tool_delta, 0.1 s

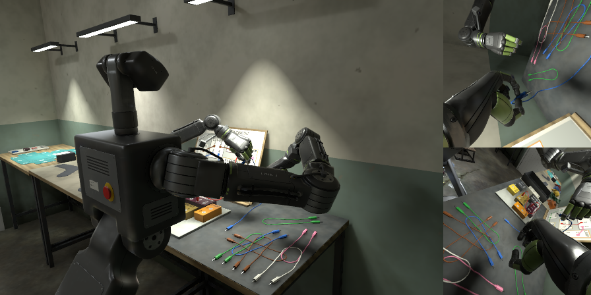R 180 385 1006, 0 100 0, -87 0 50, 12, tips 17 28 106, 17 66 108, 6 43 74, -10 40 66, -22 39 59. L 98 325 1214, 45 82 34, -60 1 80, 0, tips 19 -35 106, 23 -55 108, 7 -45 63, -10 -43 56, -22 -42 51. Base. Camera 564, -1 21 98, 100 4 0

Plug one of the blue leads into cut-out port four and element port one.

R500500500500500500500t501499500i500500500m500500500r500500500l500500500 L495514548499508500499t502491496i498510493m500500500r500500500l500500500 B500500500
